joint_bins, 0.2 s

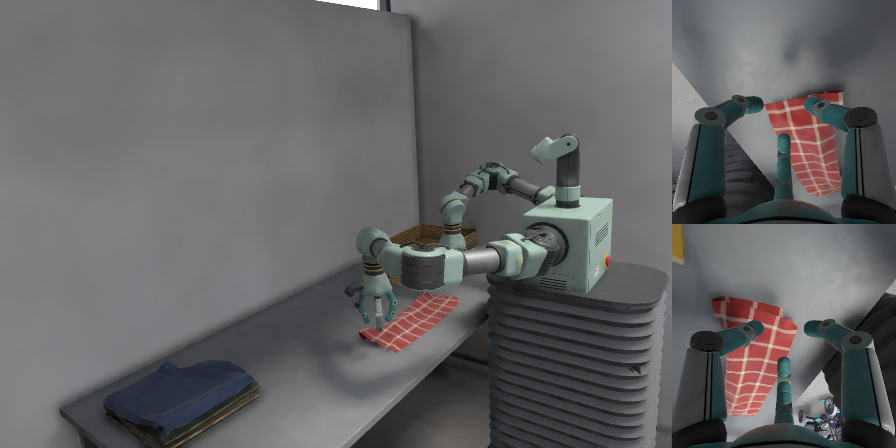R joints 109 20 -107 114 -103 88 73, 412 -43 879, 0 0 -100, -99 16 0, 53, tips 0 -35 147, 30 17 147, -30 17 147. L joints 113 72 -111 110 -118 107 15, 418 415 878, 0 0 -100, 98 20 0, 54, tips 0 35 147, 30 -18 146, -30 -17 147. Torso joints 254. Base. Camera -368 1459 1492, 64 -73 -24, -76 -64 -8

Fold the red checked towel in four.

123 123 130 128 123 129 162 96 128 128 128 128 128 128 128 128 128 121 128 132 137 126 125 165 97 128 128 128 128 128 128 128 128 128 128 128 128 128
